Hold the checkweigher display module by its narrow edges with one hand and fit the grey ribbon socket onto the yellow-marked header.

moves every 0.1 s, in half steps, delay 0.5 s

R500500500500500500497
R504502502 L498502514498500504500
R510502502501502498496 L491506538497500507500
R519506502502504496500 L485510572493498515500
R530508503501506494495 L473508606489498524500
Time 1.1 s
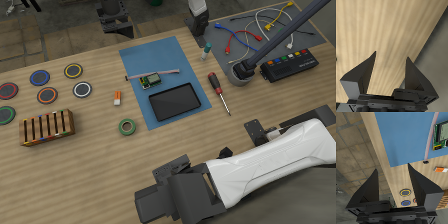C569 R477632387502600500537499407075 L532634250501600502538501407075

R539506502501510494500 L460504629484498535500
R541504501501510494495 L451504636483496541500
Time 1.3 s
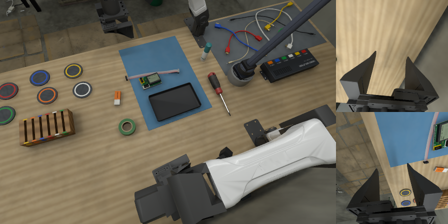C569 R477632387502600500537499407072 L532634250501600502538501407075

R540498499499512497500 L445508633483492543500
R539498496499512497496 L443512630483488543500
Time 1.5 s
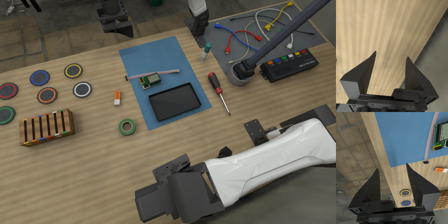C569 R477633387503600500537499407068 L532635252501600502537501407075

R540498494499510497500 L441514629483486543500
R538500493499510497495 L443514630484484543500
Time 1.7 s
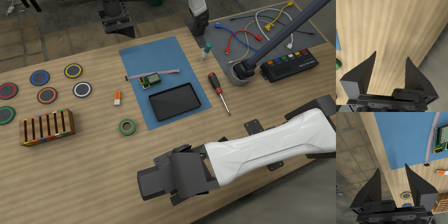C569 R480634387506600501536499407063 L532637261499600501535501406075

R538500493497510497500 L442510632484484545500
R540500494497512497495 L444506633485484546500
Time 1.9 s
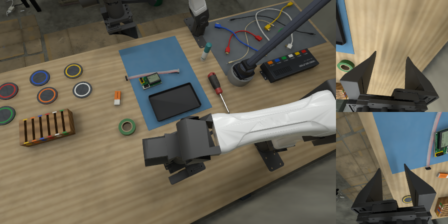C569 R483635388509600502534499406058 L530637272491600498533501406075

R540502494497512497500 L443504634485486546500
R540502494497512497496 L440506635486486544500
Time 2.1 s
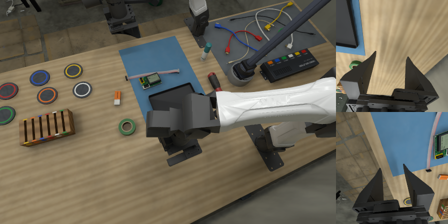C569 R485636388510599503532499405054 L527639283484599495532500405075

R540502494497512497500 L440516635485484542500
R540500494497512497500 L436522635486484540500
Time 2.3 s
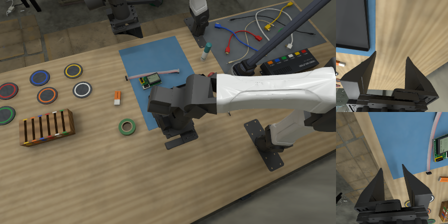C569 R488636389512599504530500405049 L524641293476597491532499405075

R536500493497510497500 L432522638487484542500
R530498492498508499500 L432518638488484545500
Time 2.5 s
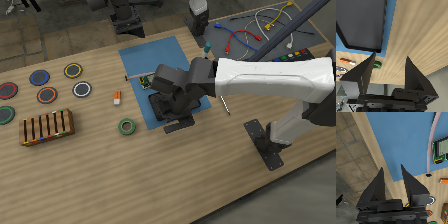C569 R491637389514599504528499404044 L522641304468594488532499405075

R522498490498506499500 L439518624487486542500
R513496491497506501497 L453520597487486534500
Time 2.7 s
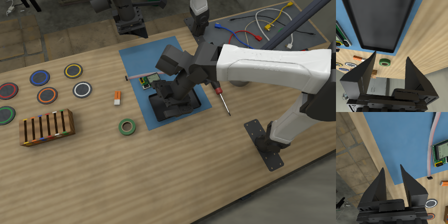C569 R494637389516599504526499403040 L519641315459590486532500405075

R508496493497504503500 L468518560487488525500
L479510526
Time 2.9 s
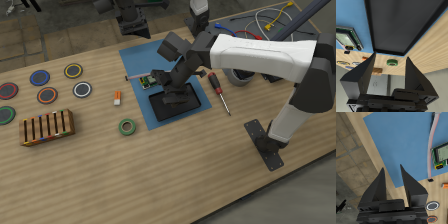C569 R497638389518598504524499403040 L516644325453587482533499406075

hold
hold
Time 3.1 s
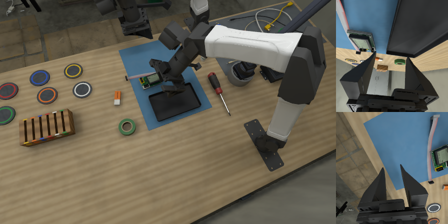C569 R499638389520598504522500402040 L513645336446582480534499406075

L492500494496494505500
hold
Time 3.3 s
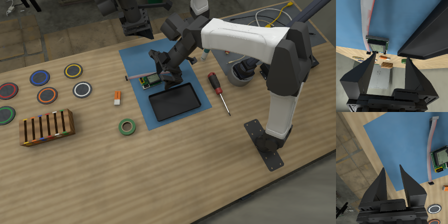C569 R499638389520598504521500402037 L510647345441577477536500407075

hold
L489504504499502502500
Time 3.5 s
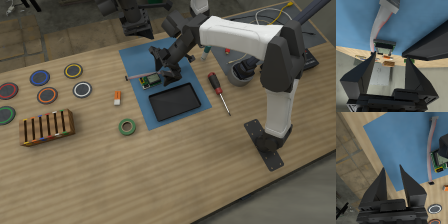C569 R500638389520598504521500402037 L509648347439575475537499407075

L483508512501506503500
L476518520503510503500
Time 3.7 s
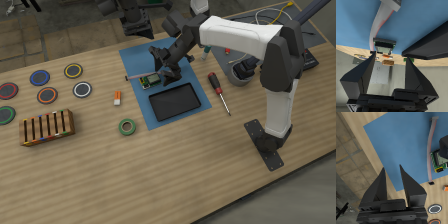C569 R500638389520598504521500402037 L509647347438574474538499408075

L469532525505514504500
L472554522
L480574515503512499500
L489582504
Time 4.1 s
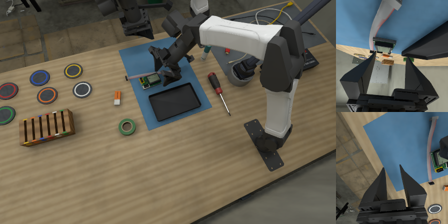C569 R500638389520598504521500402037 L509647347438574473539499408075

L496578498
L496558498
